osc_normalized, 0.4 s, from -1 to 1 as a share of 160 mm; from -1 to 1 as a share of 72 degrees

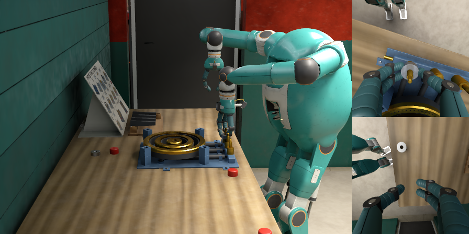R 326 -219 153, 1 0 -100, 94 -34 1, 24, tips 0 -21 146, 12 20 146, -12 19 147. L 462 180 59, 1 0 -100, 10 100 0, 26, tips 0 22 145, 12 -21 146, -12 -20 146. Base. Camera 1263 1697 628, -35 -89 -28, -93 36 0

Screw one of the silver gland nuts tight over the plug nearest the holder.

[0.000, 0.000, 0.000, 0.000, 0.000, 0.000, 0.62, 0.000, 0.000, 0.000, 0.000, 0.000, 0.000, 0.000, 0.000, 0.000, 0.002, -0.002, -0.001, 0.001, -0.001, -0.649, 0.82, 0.000, 0.000, 0.000, 0.000, 0.000, 0.000, 0.000, 0.000, 0.000, 0.000, 0.000, 0.000]
